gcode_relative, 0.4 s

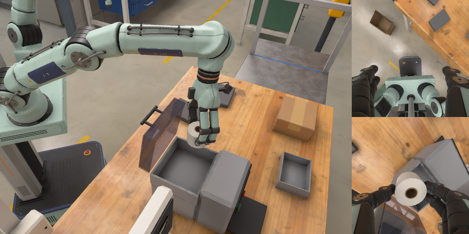R 626 -621 237, -12 -16 -98, -1 -99 16, 64, tips 0 -46 176, 15 41 178, -15 40 178. L 450 -22 466, 0 0 -100, 0 -100 0, 152, tips 0 92 177, 15 -91 178, -15 -91 178. Camera 375 -1102 805, 25 68 -69, 95 -31 3

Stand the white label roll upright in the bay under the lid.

T1 G91 G1 X-28.3 Y-43.8 Z-24.7 A-0.1 B0.1 C-10.5 S48.6
